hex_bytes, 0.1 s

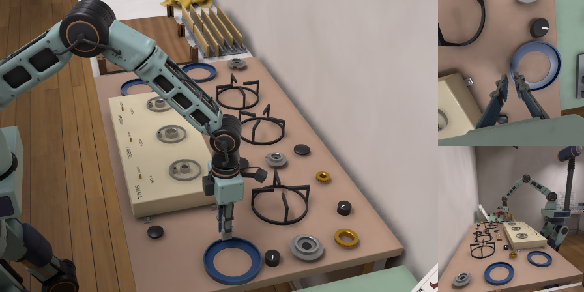R 19 917 924, 0 100 0, 28 0 -96, 17. Base. Camera 966, 0 59 81, 100 0 0

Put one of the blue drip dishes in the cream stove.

801804832800800800DFB800800800
